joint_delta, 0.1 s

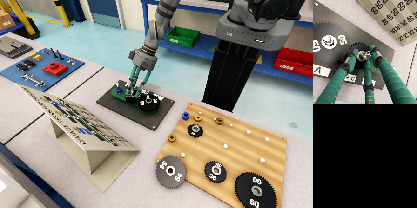R joints -31 88 60 93 85 26 -45, 580 -296 898, 55 -14 -82, 80 -19 57, 38. Torso joints 841. Base. Camera 947 140 1436, -52 -41 -75, -58 81 -5

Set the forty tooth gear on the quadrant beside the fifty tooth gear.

R499501497503499500501515
